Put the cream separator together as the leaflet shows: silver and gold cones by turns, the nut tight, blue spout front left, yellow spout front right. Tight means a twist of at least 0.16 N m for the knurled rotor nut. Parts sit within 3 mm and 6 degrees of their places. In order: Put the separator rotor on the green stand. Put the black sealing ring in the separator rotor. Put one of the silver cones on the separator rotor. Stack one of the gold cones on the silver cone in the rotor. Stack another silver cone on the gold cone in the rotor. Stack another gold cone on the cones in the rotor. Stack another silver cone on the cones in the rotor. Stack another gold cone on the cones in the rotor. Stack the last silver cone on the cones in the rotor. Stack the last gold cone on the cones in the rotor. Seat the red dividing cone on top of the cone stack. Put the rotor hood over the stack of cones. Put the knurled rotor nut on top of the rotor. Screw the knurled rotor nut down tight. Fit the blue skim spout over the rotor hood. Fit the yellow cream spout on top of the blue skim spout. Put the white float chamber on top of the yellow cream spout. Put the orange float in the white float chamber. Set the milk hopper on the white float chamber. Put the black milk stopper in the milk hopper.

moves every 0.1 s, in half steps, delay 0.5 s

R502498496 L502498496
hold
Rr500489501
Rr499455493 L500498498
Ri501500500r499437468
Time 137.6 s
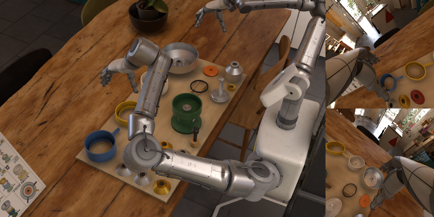C546 R550766624500600500409500542104t509490633i525612635m507613635r489613631e661727602 L458761529500600500591500458104t509510633i525388635m506387635r489387631e481746435

Rr500448443
Rr500477451
hold
Rr501501492
hold
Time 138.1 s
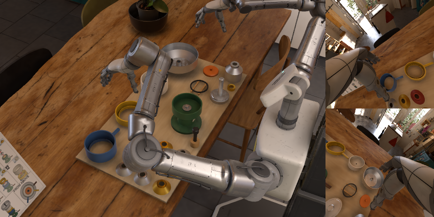C546 R550766624500600500409500542104t509490633i525612635m507613635r488580629e661727602 L458761529500600500591500458104t509510633i525388635m506387635r489387631e481746435

Li499500500m500502500
Li497500500m499521498r499511501
Li494500500m498547484r499545493
Li493500500m500557458r500563468
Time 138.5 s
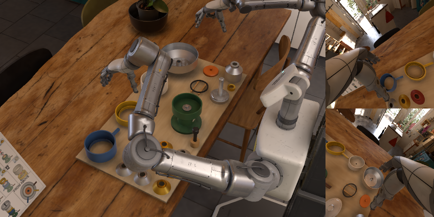C546 R550766624500600500409500542104t509490633i526612635m507613635r488543573e661727602 L458761529500600500591500458104t509510633i525388635m506387635r489387631e481746435

Lm501540455r501552444
Lm502516469r502523451
Lm501504488
Lm500501493r500499492
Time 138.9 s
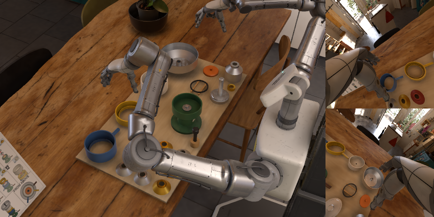C546 R550766624500600500409500542104t509490633i526612635m507613635r489544571e661727602 L458761529500600500591500458099t509510633i523388635m506402634r488395632e481746435

Lm500500495
Lr500500499 B496503504
B485510514
B472518525
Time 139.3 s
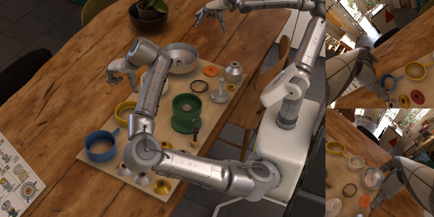C546 R550766624500600500409500542104t509490633i526612635m507613635r489544571e661727602 L458761529500600500591500458073t509510633i517389635m506453586r489457576e481746435

B461524535
B456527540
B456527540
B464523533
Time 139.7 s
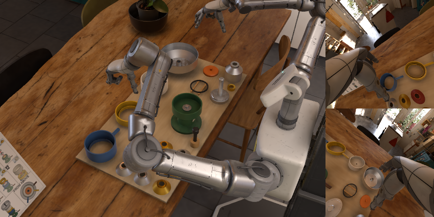C546 R549766623500600499409500541104t509490633i526612635m507613635r489544571e661727602 L458762527500600499591500459073t509510633i517389635m507453581r489456571e481746434

B475517523
B489508511
hold
hold
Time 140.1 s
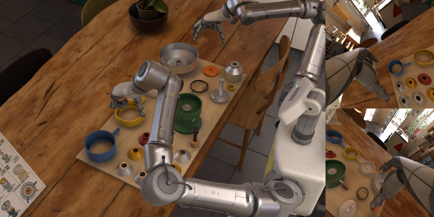C546 R546765597500600500405500531104t509490633i526612635m507613635r489544571e659727590 L466761492500600500595500469073t509510633i517389635m507453581r489457571e496746407

hold
hold
hold
hold
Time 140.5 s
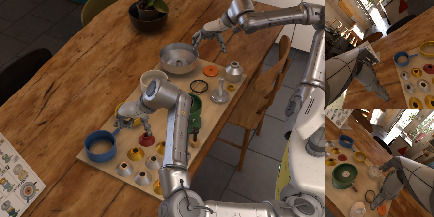C546 R545765584500600500403500526104t509490633i526612635m507613635r489544571e657727583 L470761475500600500597500474073t509510633i517389635m507453581r489457571e508747388

hold
hold
hold
hold
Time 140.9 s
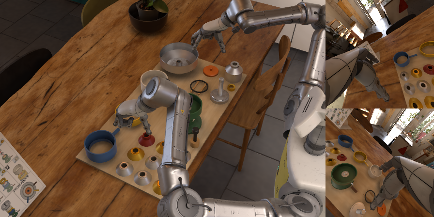C546 R545765585500600500403500526104t509490633i526612635m507613635r489544571e658727583 L470761476500600500597500474073t509510633i517389635m507453581r489457571e508746388

R502494496 L502494496
R502484498e496486502 L502484498e498488502
R502468498e496468502 L502470498e498472502
R502454496e496456502 L502454496e500458502
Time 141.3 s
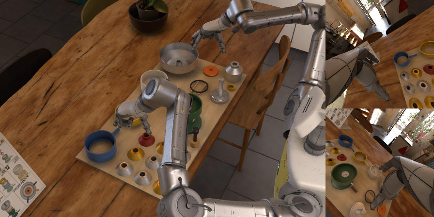C546 R545766585500600500403500526104t509490633i526612635m507613635r489544571e658727583 L470762477500600500597500474073t509510633i517389635m507453581r489457571e508746388

R504444496e494454500 L502444496e502454504
R502446498e494456502 L502446496e502454506
R502454498e494458502 L502454498e500458504
R502460498e496458502 L500460498e498462502
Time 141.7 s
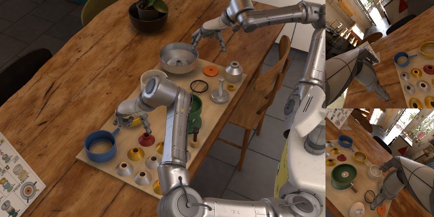C546 R545763585500600500403500526104t509490633i526612635m507613635r489544571e658726583 L470759477500600500597500474073t509510633i517389635m507453581r489457571e508745388

R502458496e496458502 L500460498e498462502
R502454496e496458502 L502456496e498460502
R504456496e496458502 L502456496e500460502
R504460496e496458502 L502460496e498462502
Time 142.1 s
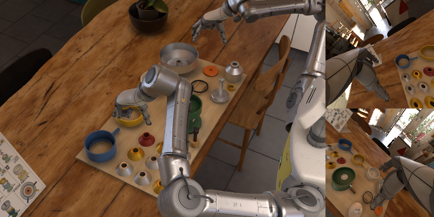C546 R545752585500600500403500526104t509490633i526612635m507613635r489544571e657717582 L470748476500600500597500474073t509510633i517389635m507453581r489457571e509735388

R502470496e498458502 L502470498e496466500
R502484498 L502484498
hold
hold
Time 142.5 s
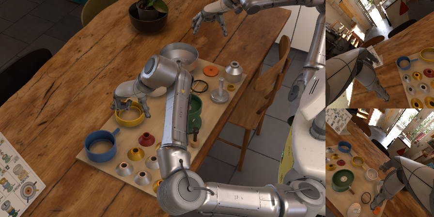C546 R545744585500600500403500526104t509490633i526612635m507613635r489544571e657708583 L470740477500600500597500474073t509510633i517389635m507453581r489457571e508726388

hold
R502496496 L502496496
hold
R502496498
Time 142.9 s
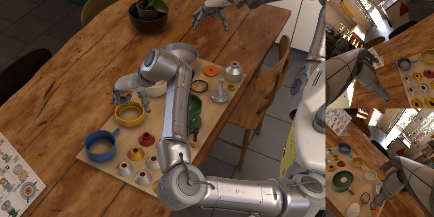C546 R545739585500600500403500526104t509490633i526612635m507613635r489544571e658700583 L470735477500600500597500474073t509510633i517389635m507453581r489457571e508719388

R498492502504500504500
R492486506508498508500
R486480509511496513500
R479472513515494519500
R473464515519492523500e502498498
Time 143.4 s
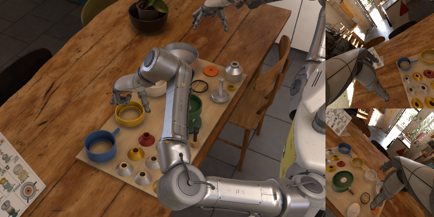C546 R545739585500600500403500526104t509490633i526612635m507613635r489544571e658700583 L470735477500600500597500474073t509510633i517389635m507453581r489457571e508720388

R469454515525490527500
R467446511529488529500
R466438504533484532500e504502500
R466432498539478534500e506502498
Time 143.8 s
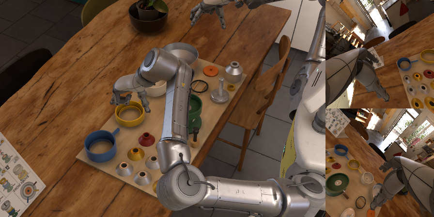C546 R542736588493600506403492524104t509490633i526612635m507613635r489544571e658701583 L470735477500600500597500474073t509510633i517389635m507453581r489457571e508720388

R470426491545472534500e510504500
R479428485553466530500e510510504
R485432479565462527500e512514507
R489438471573460525500e512518509
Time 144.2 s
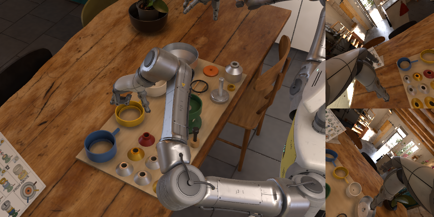C546 R533725592472594522406469512104t509490633i526612635m507613635r489544571e659701583 L470735477500600500597500474073t509510633i517389635m507453581r489457571e508720388

R496444458579458524500e509520512
R502456450587456518500e509524516
R506470446599456515500e509526518
R511486440607458515500e507528518
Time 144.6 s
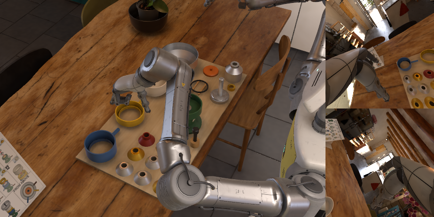C546 R526710591446573542416450478104t509490633i526612635m507613635r489544571e661701582 L470735477500600500597500474073t509510633i517389635m507453581r489457571e508719388

R515504433612458513500
R519526429616456509500
R521546425618454507500
R525566425618452507500e501528518
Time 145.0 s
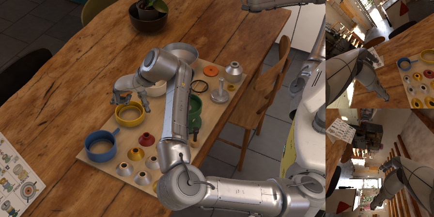C546 R525697583422531553438468428104t509490633i526612635m507613635r489544571e665704583 L470735477500600500597500474073t509510633i517389635m507453581r489457571e508719388

R529584429618450505500e497532524
R531600439620448505500e493530522
R532612451618446503500e489526520
R536624466616444499500e487524521
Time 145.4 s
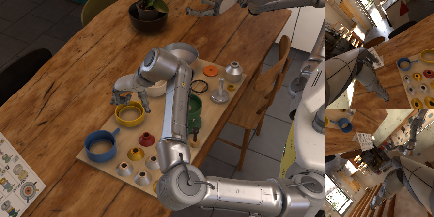C546 R527698568406484531465534413104t509490633i526612635m506613635r489544571e668710586 L470735477500600500597500474073t509510633i517389635m507453581r489457571e508720388

R537634484614444495500e483522521
R540638502611444491500e481522521
R541634522603446487500e481522521
R540626538597448484500e479520521
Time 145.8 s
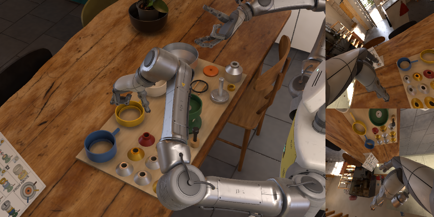C546 R534717552407473474484591462104t509490633i526612635m506613635r489544571e669716589 L470735477500600500597500474073t509510633i517389635m507453581r489457571e508720388

R540618552593450480500e477518521
R539606564587454476500e475516519
R537590572581458474500e475514519
R535574578575462473500e477514517
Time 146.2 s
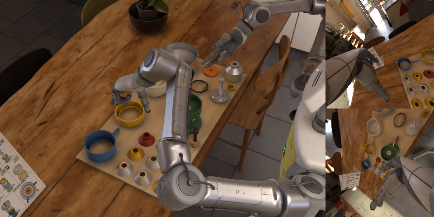C546 R542747549427514433485592535104t509490633i526612635m506613635r489544571e667721592 L470735477500600500597500474073t509510633i517389635m507453581r489457571e508720388

R533558578569468475500e477510513
R531546575561472475500e479506511
R527532569555476474500e479506513 L502498496
R523522563547480476500e479508511
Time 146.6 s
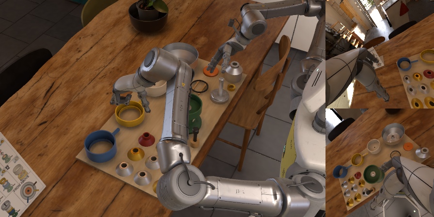C546 R551773562457565438473556578104t509490633i526612635m506613635r489544571e665725595 L470735477500600500597500474073t509510633i517389635m507453581r489457571e508720388

R518514555539484480500e482506509
R514508545533488483500
R513502533527492487500
R509502520518494491500
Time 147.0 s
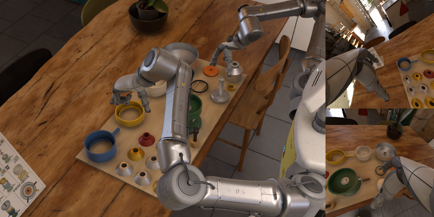C546 R559787580482593469459522589104t509490633i526612635m506613635r489544571e662727597 L470735477500600500597500474073t509510633i517389635m507453581r489457571e508719388

R506500510510496494500
hold
hold
hold
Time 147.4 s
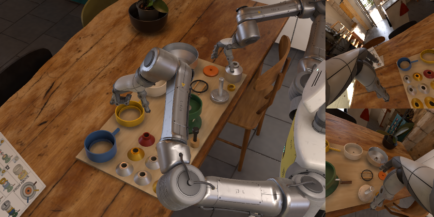C546 R562790593497600493451504587104t509490633i526612635m506613635r489544571e660728599 L470735477500600500597500474073t509510633i517389635m507453581r489457571e508720388

hold
hold
R502496496
R502494496
hold
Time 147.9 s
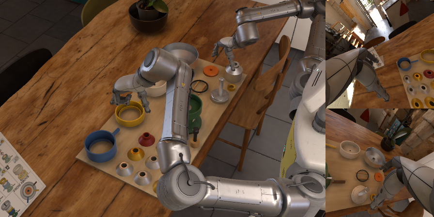C546 R563790595500600500450500586104t509490633i526612635m506613635r489544571e659728599 L470735477500600500597500474073t509510633i517389635m507453581r489457571e508720388

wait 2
R502520496t501505501i500496501m500497500 L502520496500502500500t501495501i500503501
R502546496t501508501i500493501m500493500 L502544496500504500500t501492501i499507501
R502568496500502500500t502510500i500491500m500491500 L500572498500506500500t502489500i500509500
R500576498t502510500i500490499m500490500 L500592498500508500500t502490500i500510500
R502566498t502510500i500490499m500490500 L502602496502510500500t502490499i500509498
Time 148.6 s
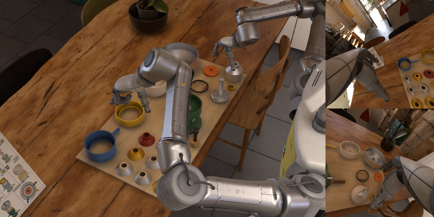C546 R563790595500600500450500586104t509490633i526612635m506613635r489544571e660728599 L470735477500600500597500474073t509510633i517389635m507453581r489457571e508720388

R502546496t502510500i500490500m500489500 L502602496502510500500t502491496i500510496
R504524496502500500500t502510500i500490500m500489500 L504602496500510500500t503490492i500510492e491556480
Rt502510500i500490500m500489500 L504604498500510498500t503490490i500509490
R502500498t502510500i500490500m500489500 L504602498502510498500t502491492i500509492
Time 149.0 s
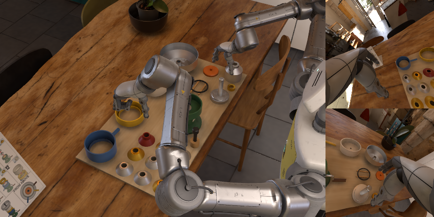C546 R563799595500600500450500587091t510498634i526604636m506606635r489544571e657728600 L470743477500600500596500472060t510502634i516397636m507453581r489457571e507725386

Rt500503500i500495500m500495500 L502604498502510500500t500497500i500501501
Rt500502500i500496500m500495500 L502604498500510500500t500497501i500503501m500500498r500500498
Rt500499500i500499500m500499500 L504604500500510500500t499502500i500502498m500500499r501500500
Rt500505500i500497500m500497500r500500499 L508602504502508500500t500499497i500502497e498562496
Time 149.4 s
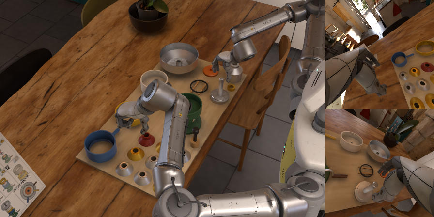C546 R563810595500600500450500587064t512511634i526591635m506592635r489544571e653729601 L470766477500600500594500465040t513488630i517411631m507453581r489457571e504737380

Rt500502500i500499500m500499500r500500501 L510604504502508500500t500498498i500501499m500500501r500500501e500558500
Rt500503500i500498500m500498500r501500500 L512602505t501497499i500501500
Rt500499500i500501500m501500500r500500501 L512602507500504500500t500500501i501502499
Rt500499500 L514600509500504500500t500497499i501506498m500500498r500500498
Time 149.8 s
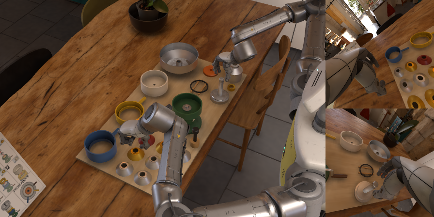C546 R563810595500600500450500587048t513518634i526582635m506583635r489544571e653729601 L470788477500600500591500458030t514481625i516417627m507453580r489457571e503751377

Ri500501500m500501500 L514594509502504500500t500499500i500501500m500500501r500499500
L514578507t500499499i500501500m500500501r500500501
Rt500501500 L510552504502502502500i499497501m500500501r500500501
L506528502
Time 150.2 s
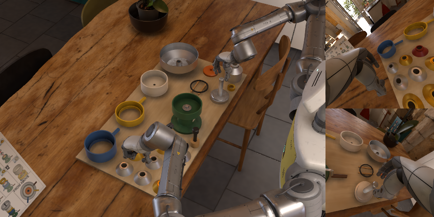C546 R564810595500600500450500587043t514521634i526580635m506580635r489544571e653729601 L472810478500600500588500453026t515479622i517420624m507453580r489457571e503764376

hold
L502500498500500500500
hold
hold
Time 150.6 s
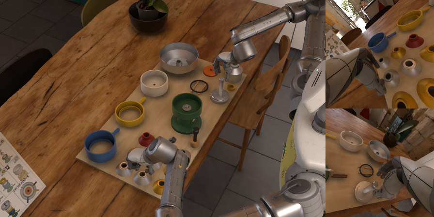C546 R563810595500600500450500587044t514520634i526581635m507581635r489544572e653729601 L474830481501600500587499451024t515478622i517423623m507453580r489456571e505778378

hold
hold
hold
L502496496
hold
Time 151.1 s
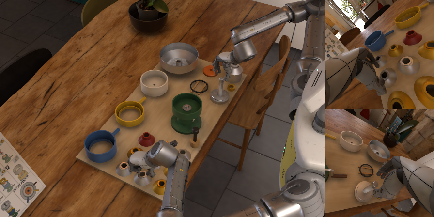C546 R564810595500600500450500587043t514521634i526581635m507581635r489544572e653729601 L475834481500600500587500450025t515478622i517421624m507453580r489457571e505781379

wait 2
R502526498 L500498498
R502554498
R500570498
R500570498
R502556498500498500500
R502536496t500501500i500499500m500498500
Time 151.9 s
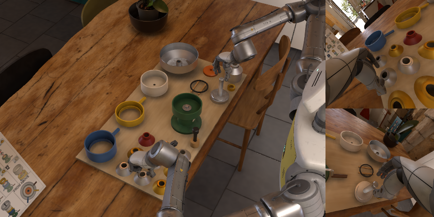C546 R564810595500600500450500587043t514521634i526581635m507581635r489544572e653729601 L475834481500600500587500450025t515478622i517421624m507453580r489457571e505780378

R504518496t501505500i500495500m500495500
R502508496
Rt501504500i500495500m500495500
Rt501504500i500495500m500495500
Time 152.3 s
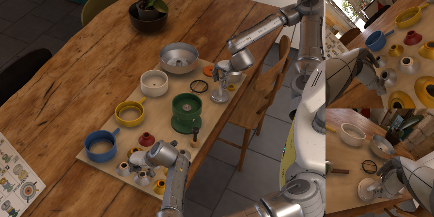C546 R563824595500600500450500587043t514521634i526581635m507581635r489544572e646731604 L475834481500600500587500450025t515478622i517421624m507453580r489457571e505780378

Ri500495500m500495500
Rt501504500i500495500m500495500
Rt501504500i500495500m500495500
Rt501504500i500495500m500495500
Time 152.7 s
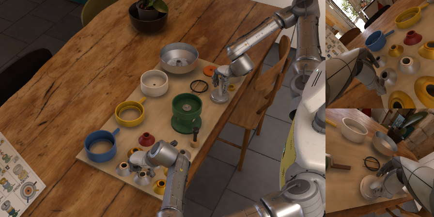C546 R564830595500600500450500586036t514525634i526577635m507577635r489544572e643732605 L475834481500600500587500450025t515478622i517421624m507453580r489457571e505780378

Rt501504500i500495500m500495500
Rt501504500i500495500m500495500
Rt500499500i500495500m500499500
Ri500495500m500500499
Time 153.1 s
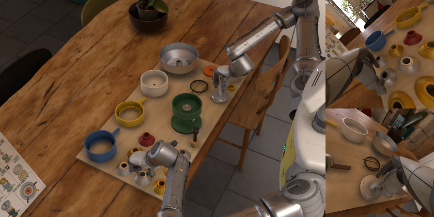C546 R564830595500600500450500586026t515529634i526571635m507571635r489544572e643732605 L475834481500600500587500450025t515478622i517421624m507453580r489457571e505780378

Rt501509498i499497499m500495498r500500499
Rt502517496i498494497m500491497r500500497
Rt502517496i498494497
Rt501516495i499492497m500491496r500500497
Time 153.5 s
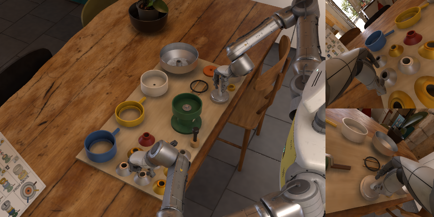C546 R564830595500600500450500586017t516532634i526565636m507566636r489544572e643732605 L475834481500600500587500450025t515478622i517421624m507453580r489457571e505780378

R502496498t501515495r500500497
R500488498t501515495m499491496r500500497
R500474498t501515495r500500497
R502448498t501517495i498492497m499490496r500501497
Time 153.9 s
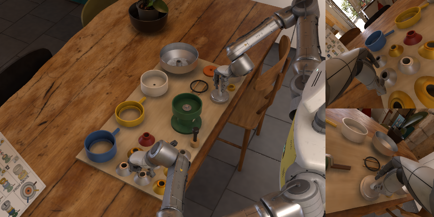C546 R564830595500600500450500586014t516533634i526563635m507565636r489544570e643732605 L475834481500600500587500450025t515478622i517421624m507453580r489457571e505780378

R502422496t501519494i497491497m500489495r500501497
R500400496t502521493i497490496m500488494r500501497
R494392492t502521493r500501497
R479396479t501521493r500501498
